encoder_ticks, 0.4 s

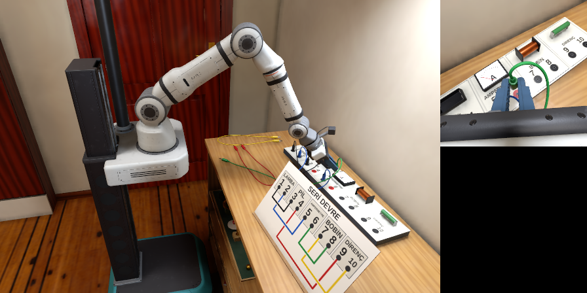R joints 14 48 103 17 -17 -8, 728 -184 140, 67 -25 -70, -39 -92 -4, 12. Torso joints 574. Base. Camera 85 -1037 817, 18 83 -53, 98 -20 2
2205,2599,3216,2246,1854,1952,12,574,0,0,2048

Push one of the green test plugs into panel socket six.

2201,2669,3191,2246,1815,1934,0,574,0,0,2048
